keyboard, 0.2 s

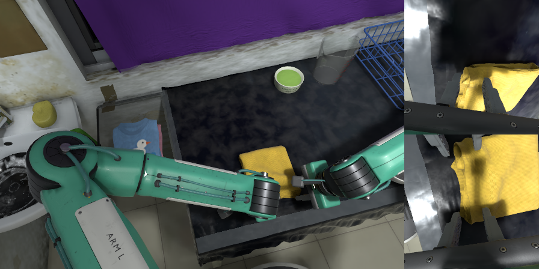R 229 740 269, -28 93 22, -19 -28 94, 36. L 120 741 250, 14 94 32, -19 -29 94, 36. Base. Camera 1536, -5 85 53, 100 6 0

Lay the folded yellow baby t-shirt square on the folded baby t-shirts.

R> d2 f1 s7 L> d2 f1 s6
